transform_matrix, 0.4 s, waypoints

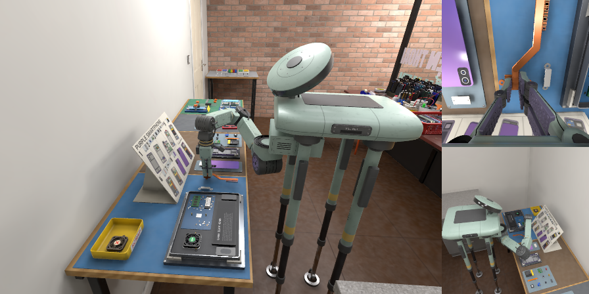R 497 27 37, -2 0 -100, -8 100 0, 12. Base. Camera 262 961 651, 16 -88 -45, -98 -18 0
matrix: -0.997 -0.076 -0.024 0.497 -0.076 0.997 0.002 0.027 0.024 0.004 -1.000 0.037; gripper: 0.012
base: 0.000 0.000 0.000

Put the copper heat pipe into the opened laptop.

matrix: -0.950 0.312 -0.022 0.490 0.312 0.950 -0.003 0.097 0.020 -0.010 -1.000 0.075; gripper: 0.006
